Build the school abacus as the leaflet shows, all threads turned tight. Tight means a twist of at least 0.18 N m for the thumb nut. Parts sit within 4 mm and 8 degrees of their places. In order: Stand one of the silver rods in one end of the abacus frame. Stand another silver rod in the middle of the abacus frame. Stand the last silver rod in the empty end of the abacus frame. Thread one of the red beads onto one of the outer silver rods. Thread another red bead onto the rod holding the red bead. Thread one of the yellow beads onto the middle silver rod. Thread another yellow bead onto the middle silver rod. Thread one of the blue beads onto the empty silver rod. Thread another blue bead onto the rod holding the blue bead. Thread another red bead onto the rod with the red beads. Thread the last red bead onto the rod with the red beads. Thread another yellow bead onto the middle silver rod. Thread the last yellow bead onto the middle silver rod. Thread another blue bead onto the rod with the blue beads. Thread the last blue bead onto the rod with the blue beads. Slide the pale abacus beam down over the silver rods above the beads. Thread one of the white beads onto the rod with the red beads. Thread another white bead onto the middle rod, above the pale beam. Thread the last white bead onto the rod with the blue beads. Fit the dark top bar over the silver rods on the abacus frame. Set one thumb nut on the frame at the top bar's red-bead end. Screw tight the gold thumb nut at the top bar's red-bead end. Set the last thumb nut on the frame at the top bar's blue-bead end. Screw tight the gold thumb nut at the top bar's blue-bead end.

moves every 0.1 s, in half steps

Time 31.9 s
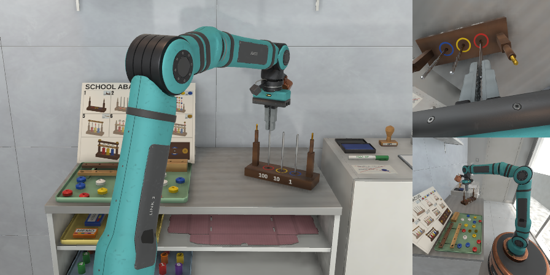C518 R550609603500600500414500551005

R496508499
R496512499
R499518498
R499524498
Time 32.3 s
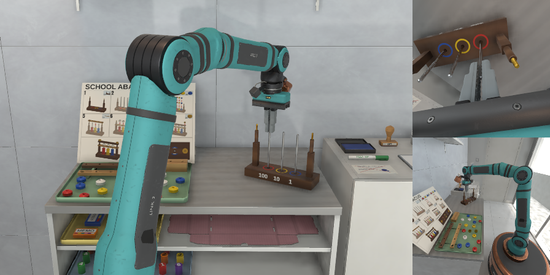C518 R550612603500600500414500551005

R499526498
R498526500
R498518500
hold
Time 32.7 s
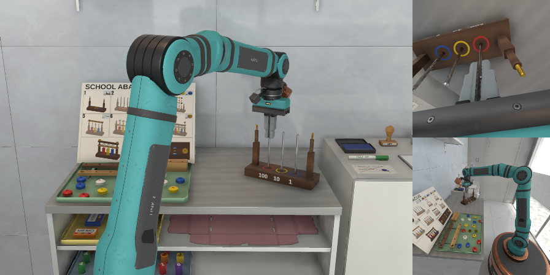C518 R550616603500600500414500551005

hold
hold
R497498497500500500515
hold
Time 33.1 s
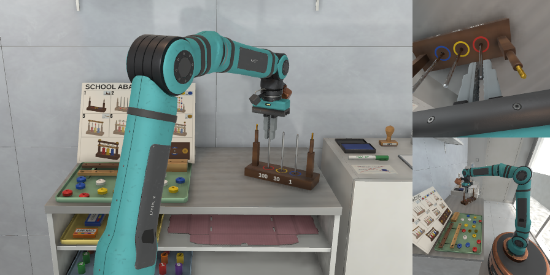C518 R550617603500600500414500551019

hold
R498496500
R498494500
R498476500
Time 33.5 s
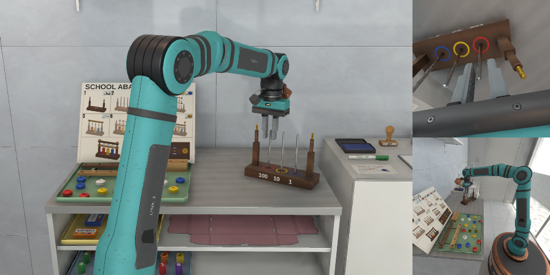C518 R550617603500600500414500551020

R498452500
R496416499
R494394499
R484388496
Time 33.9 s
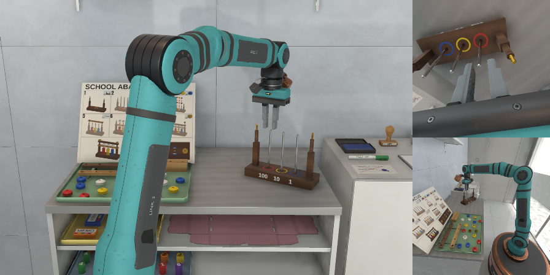C518 R550606603500600500414500551020

R470402495
R445432491
R419464487
R395496485
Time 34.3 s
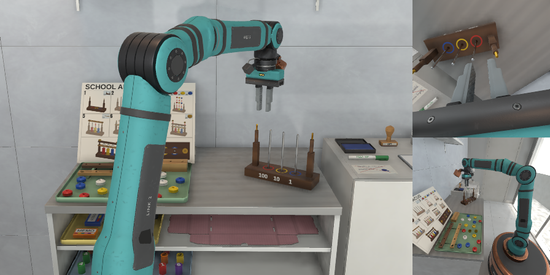C518 R542593602500600500414500551020

R379516481
R373530482
R371536481
R371542479
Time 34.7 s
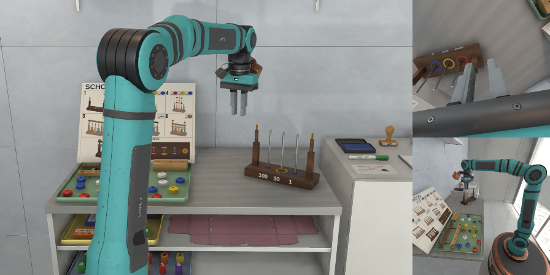C518 R521597599501600500414501551020

R373544480500500502518
R373546480
R375546482
R375546480
